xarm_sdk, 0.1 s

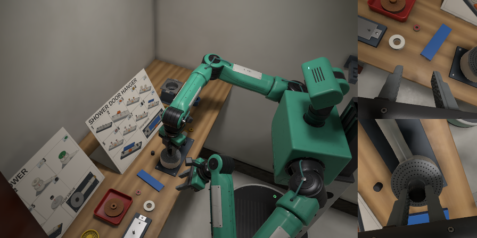R 585 70 102, 1 0 -100, -87 50 -1, 25. L 514 242 143, 63 -2 -78, -2 -100 1, 44. Camera 471 818 1100, 8 -68 -72, -98 -17 5
right.set_servo_cartesian([585.3, 70.4, 102.0, -179.5, 0.5, -119.8])
right.set_gripper_position(189)
left.set_servo_cartesian([514.1, 242.2, 143.2, 179.4, -39.1, -0.9])
left.set_gripper_position(344)

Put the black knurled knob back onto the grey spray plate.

right.set_servo_cartesian([584.5, 69.4, 98.8, -179.3, 0.0, -119.8])
right.set_gripper_position(0)
left.set_servo_cartesian([514.0, 242.1, 143.3, 179.4, -39.1, -1.0])
